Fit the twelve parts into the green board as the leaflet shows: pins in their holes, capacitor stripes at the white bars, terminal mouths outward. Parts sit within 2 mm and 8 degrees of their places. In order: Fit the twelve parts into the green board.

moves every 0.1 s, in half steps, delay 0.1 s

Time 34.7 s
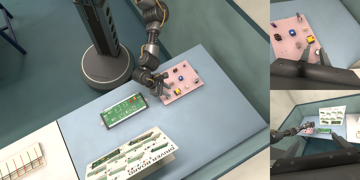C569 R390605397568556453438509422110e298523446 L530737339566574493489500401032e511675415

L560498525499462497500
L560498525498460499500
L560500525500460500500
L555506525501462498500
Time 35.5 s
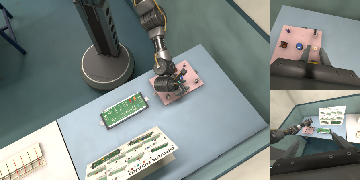C569 R390605397568556453438509422110e298523446 L553740349562573528541500409032e508673406

L515538507500490500500
L505534503500496500500
L502522501
L500512500
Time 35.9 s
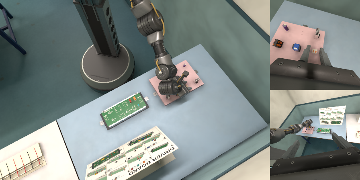C569 R390605397568556453438509422110e298523446 L556747350560573533548500412032e504670398

hold
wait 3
L500500500500500500468
hold
hold
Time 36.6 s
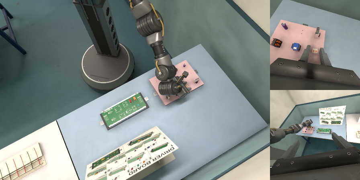C569 R390605397568556453438509422110e298523446 L556748350560573532547500412032e503670397

hold
hold
hold
L500492500
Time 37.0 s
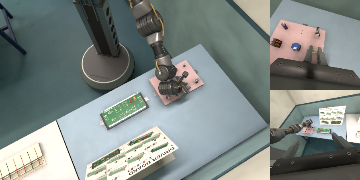C569 R390605397568556453438509422110e298523446 L556749350560573532547500412017e503670397

L500478500
L494464499500504500500
L484454495500512500500
L471456489500522500500
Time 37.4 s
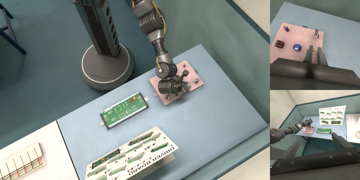C569 R390605397568556453438509422110e298523446 L555743350561573530545500411017e506671401

L462464486501532498500
L455474481503536499500
L452484479502538501500
L450494478500540500500
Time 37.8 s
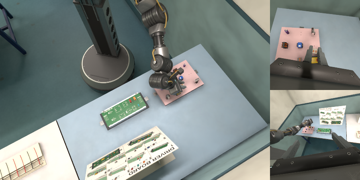C569 R390605397568556453438509422110e298523446 L547736346566573516524500403017e510674411

L450498478500540500500
L450500478500540500500
L450500478500540500500
L450500478499540502500
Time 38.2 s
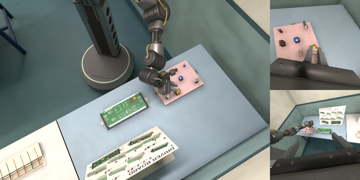C569 R390605397568556453438509422110e298523446 L536736342569573496494500400017e512674416

L452500479501538503500
L449502480502540501500e514490511
L449500480500540500500e517486506
L450500478500540500500e522480502
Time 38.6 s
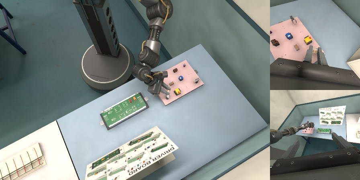C569 R390604397568556453438509422110e298523445 L525736337564573477466501406017e515673418

L450500478499540502500
L450500478499540502500
L449500480500538500500
L447500479500540500500
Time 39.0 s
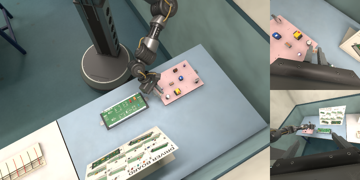C569 R390605397568556453438509422110e298523445 L515736332555573459440500420017e520668418

L448500477500540500500
L449500480499540502500
L449500480501540503500
L447498479500540500500
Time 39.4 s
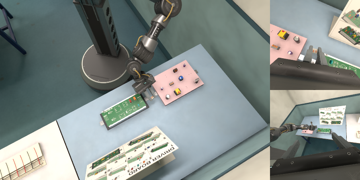C569 R390605397568556453438509422110e298523445 L504736328541573445420500440017e524662413

L447498479500540500500
L449500480499540502500
L446500481499540502500
L448500482500540500500
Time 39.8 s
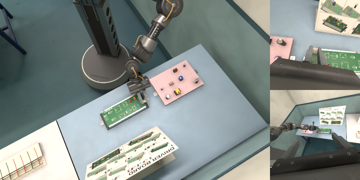C569 R390605397568556453438509422110e298523445 L493736324523573436406500466017e525658410

L449498480500540500500
L448500482500540500500
L448500482500540500500
L448500482502540501500
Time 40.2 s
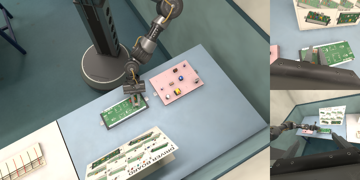C569 R390605397568556453438509422110e298523445 L482736319504573432400501495017e524657407

L448498482502538501500
L448498482500540500500
L448500482499540502500
L448500482499540502500
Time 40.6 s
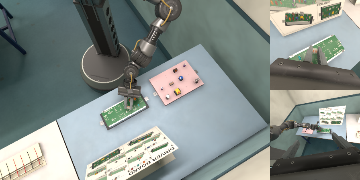C569 R390605397568556453438509422110e298523445 L471736315484573434403501524017e522656404

L447500483500540500500
L447498483500540500500
L448498482502540501500
L450498483502540501500
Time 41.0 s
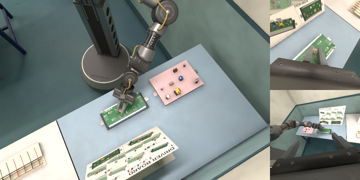C569 R390605397568556453438509422110e298523445 L460736311465573441414500551017e518656398

L448500484500540500500
L450502483500538500500
L450504483501536498500
L455504486501534498500
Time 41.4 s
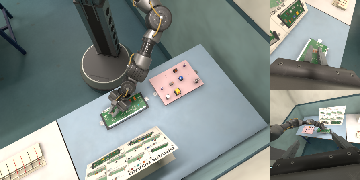C569 R390605397568556453438509422110e298523445 L449736307450573454432500573017e511655390

L461506487500530500500
L467512489500526500500
L475516491500520500500
L483518494500514500500
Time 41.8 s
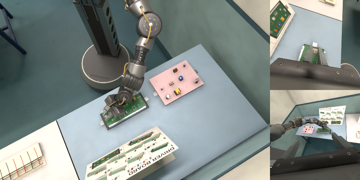C569 R390605397568556453438509422110e298523445 L441738305441573465449500586017e501655381

L492520497
L499516502
hold
hold
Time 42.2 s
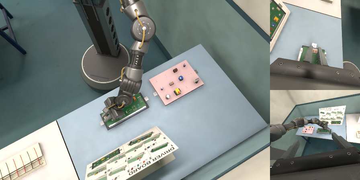C569 R390605397568556453438509422110e298523445 L439742304440573468453500588017e495656378

L500500500
hold
hold
L500502500
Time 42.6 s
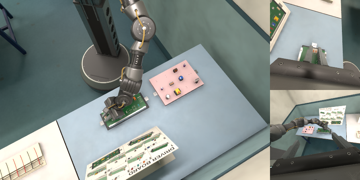C569 R390605397568556453438509422110e298523445 L439742304440573468453500588017e495656378

L500506500
L499508502
L497506501
L500506500
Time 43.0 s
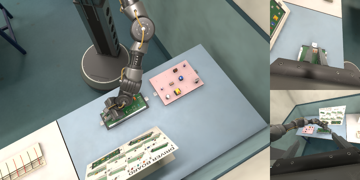C569 R390605397568556453438509422110e298523445 L439743304440573468453500588017e494656378

L500504500
L500504500
L500504500
L500504500
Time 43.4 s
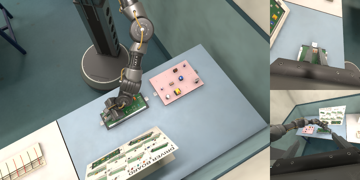C569 R390605397568556453438509422110e298523445 L439744304440573468453500588017e493657378

hold
hold
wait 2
L500502500500500500510
L500502500500500500506
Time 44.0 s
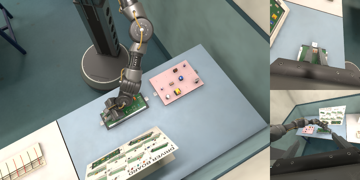C569 R390605397568556453438509422110e298523445 L439744304440573468453500588017e493657378

hold
hold
L501496503
L507478504500498500500
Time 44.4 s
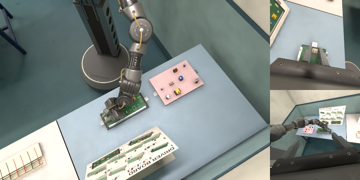C569 R390605397568556453438509422110e298523445 L439745304440573468453500588023e492657378

L518460509500492500500
L541462521500480500500
L566478534500468500515
L581490541500462500500
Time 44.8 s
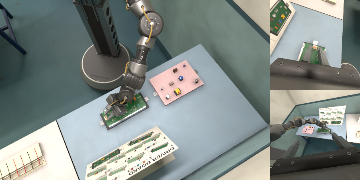C569 R389605396568556453438509422110e298523445 L445738307444574462444500583023e503655382

L582496542500460500500
L582500542500460500500
L581500541500462500500
L581500541500462500500
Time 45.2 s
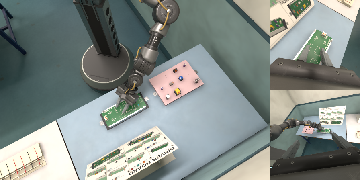C569 R390605397568556453438509422110e298523445 L463737316458574448422500563038e519654397

L581500541500462500500
L582500542500462500500
L583500540500460500500
L581500541500462500500
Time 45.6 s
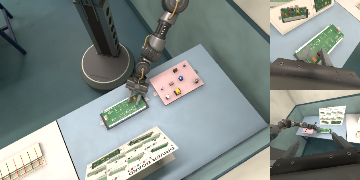C569 R390605397568556453438509422110e298523445 L480737325474574438408500539038e530649408

L582502542500460500500
L581500541500462500500
L582500542500460500500
L584500543501460498500
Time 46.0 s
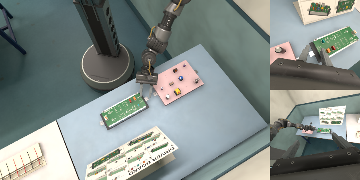C569 R390605397568556453438509422110e298523445 L497737334492574433401500511038e536644415

L583502545501460498500
L580500543500462500500
L580502543500462500500
L581504541501462498500
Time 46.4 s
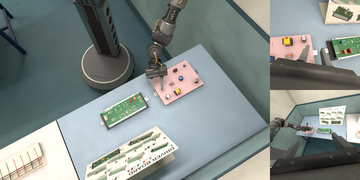C569 R390605397568556453438509422110e298523445 L515737343511574434402499482038e540639420

L574508539501464498500
L568514535500468500500
L556524530500474500500
L538536522500482500500
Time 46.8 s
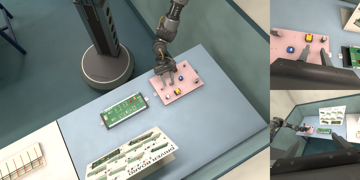C569 R390605397568556453438509422110e298523445 L530740351527575439409500459038e542636423

L520542513501490498500
L507534504
L500524500
L498512499
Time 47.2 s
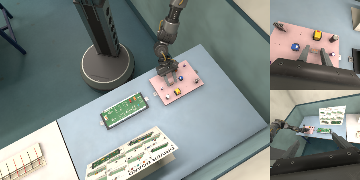C569 R390605397568556453438509422110e298523445 L534747354531575441412500453038e540642424

hold
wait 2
L500500500500500500462
hold
hold
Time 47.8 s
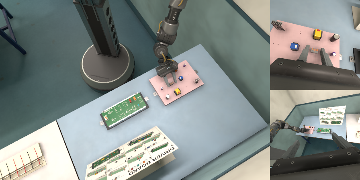C569 R390605397568556453438509422110e298523445 L534748354531575441412500453038e539644424

hold
hold
hold
L500492500
L500480500
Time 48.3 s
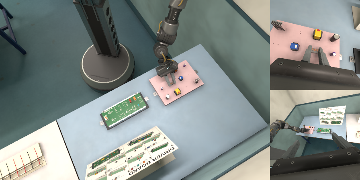C569 R390605397568556453438509422110e298523445 L534748353531575441412500453023e539644424

L495468497500504500500
L487460494500512500500
L476458490500520500500
L469464485500528500500
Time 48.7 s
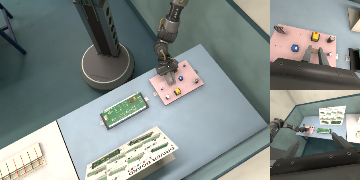C569 R390605397568556453438509422110e298523445 L533742353529575440410500456023e541638424

L465472481500534500500
L462480478499538502500
L459488479499538502500
L461494480500538500500
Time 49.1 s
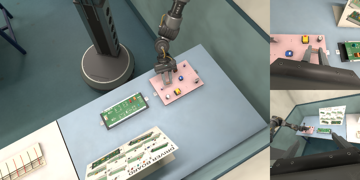C569 R390605397568556453438509422110e298523445 L526736349515575435402500478023e543632422

L461498480500538500500
L461498480500538500500
L461498480502538501500
L461500480502538501500
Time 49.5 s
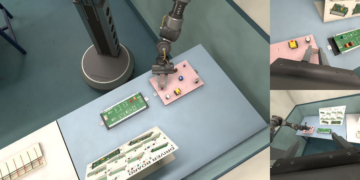C569 R390605397568556453438509422110e298523445 L517735345496575433400500506023e543632421

L459500482500538500500
L459500482500538500500
L458498481499538502500
L459498479499538502500
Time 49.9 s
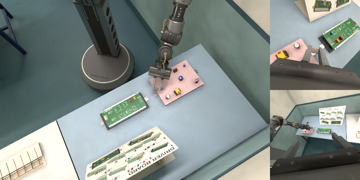C569 R390605397568556453438509422110e298523445 L509736341478575438406500533023e542634419

L462500481500536500500
L461500483501538498500
L459502482500538500500
L459500482502538501500
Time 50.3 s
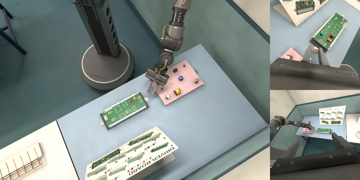C569 R390605397568556453438509422110e298523445 L500736336462575446419500558023e539636415

L461502483502536501500
L464502482500536500500
L465504485500532500500
L471504486501528498500
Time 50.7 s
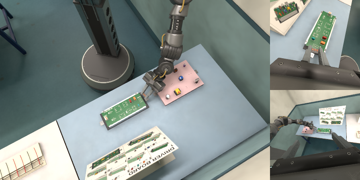C569 R390605397568556453438509422110e298523445 L492736333448574458437500578023e535641408

L478510491501522498500
L484516492500516500500
L490522496500510500500
L497522498
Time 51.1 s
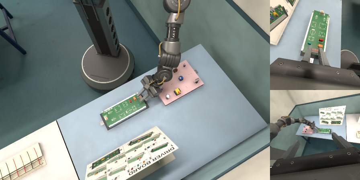C569 R390605397568556453438509422110e298523445 L487738330442575468451500587023e529644402

L500516500
hold
hold
hold
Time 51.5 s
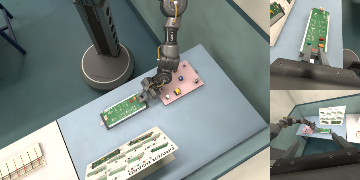C569 R390605397568556453438509422110e298523445 L487742330441575469453500588023e527646400

L500502500
L500506500
L500508500
L500506500
L500504500
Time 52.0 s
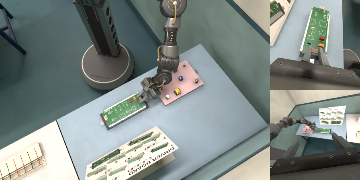C569 R390605397568556453438509422110e298523445 L487743330442575469453500588023e526647400

L500504500
L499506502
hold
L500502500
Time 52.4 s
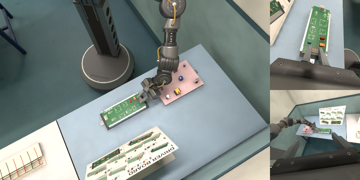C569 R390605397568556453438509422110e298523445 L487744330442575469453500588023e526648400

hold
hold
hold
L499502502
L499504502500500500510
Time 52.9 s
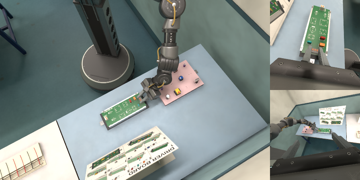C569 R390605397568556453438509422110e298523445 L487744330442575469453500588023e525648400

L500504500500500500506
hold
hold
L500496500
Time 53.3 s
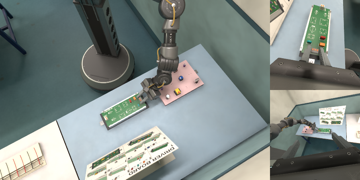C569 R390605397568556453438509422110e298523445 L487745330441575469453500588029e525648399

L503480502
L510462506
L537464521
L567474537499500502497
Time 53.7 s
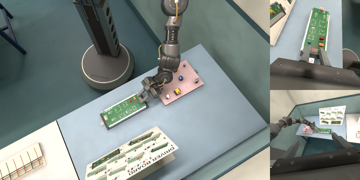C569 R390605397568556453438509422110e298523445 L488740331442575469453500588029e528645401

L583486545
L585496546
L578504541499500502500
L571510537499500502500
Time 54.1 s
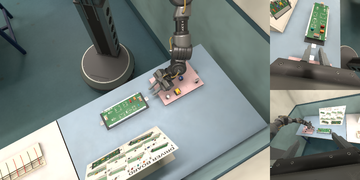C569 R390605397568556453438509422110e298523445 L505738340441574468453500588026e535639407

L558518532
L546526524499500502500
L527532514
L510534506
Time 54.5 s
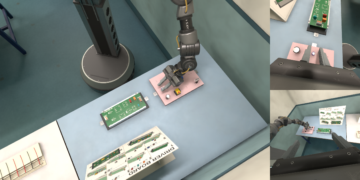C569 R390605397568556453438509422110e298523445 L517742346440573468453500588026e535641410

L500530500
L500522500
L498510499
hold
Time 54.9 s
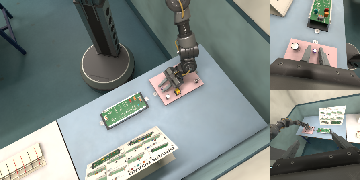C569 R390605397568556453438509422110e298523445 L517747346440573468453500588026e532647409

L499500502
hold
hold
L500500500500500500474
hold
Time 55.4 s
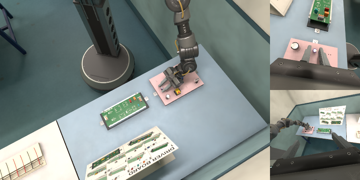C569 R390605397568556453438509422110e298523445 L517748347440573468453500588026e532647409

hold
hold
hold
hold
L498492499
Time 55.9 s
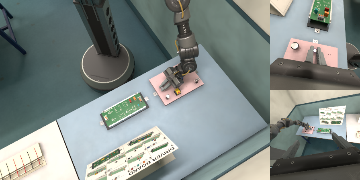C569 R390605397568556453438509422110e298523445 L517748347440573468453500588011e531647409

L498480499
L495466497500496500500
L486454492500490500500
L473452483500482500500
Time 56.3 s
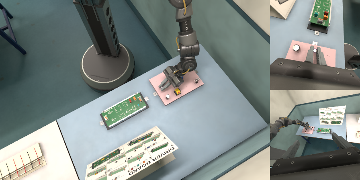C569 R390605397568556453438509422110e298523445 L517743346441573467451500587011e534643410

L460460473500472500500
L450472467500466500500
L445484463499464502500
L445492463499464502500
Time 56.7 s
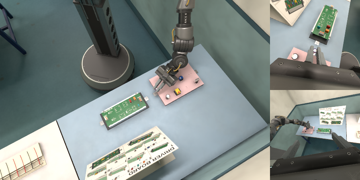C569 R390605397568556453438509422110e298523445 L508735340449574455434500575011e539636415

L443498462500462500500
L446498462500462500500
L442500464500462500500
L443498462500462500500e479544496
